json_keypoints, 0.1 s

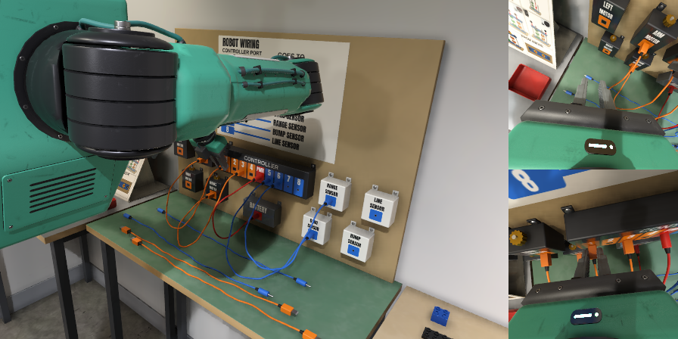R 647 137 999, 57 0 -82, 0 -100 0, 15. L 507 310 1030, 56 18 -81, 30 -95 -1, 22. Base. Camera -146 -589 1385, 75 57 -35, 62 -79 5
{"right": {"points": [578.8, 137.3, 1098.3, 646.8, 154.5, 999.4, 646.6, 119.6, 999.4]}, "left": {"points": [439.8, 287.9, 1126.9, 512.8, 289.8, 1029.4, 500.2, 329.7, 1029.7]}, "base": [0.0, 0.0, 0.000]}

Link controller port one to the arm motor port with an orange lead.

{"right": {"points": [579.6, 137.6, 1097.3, 648.7, 162.5, 999.2, 648.5, 112.6, 999.1]}, "left": {"points": [440.1, 288.1, 1126.8, 513.1, 290.0, 1029.3, 500.5, 329.9, 1029.6]}, "base": [-0.3, 0.0, 0.000]}
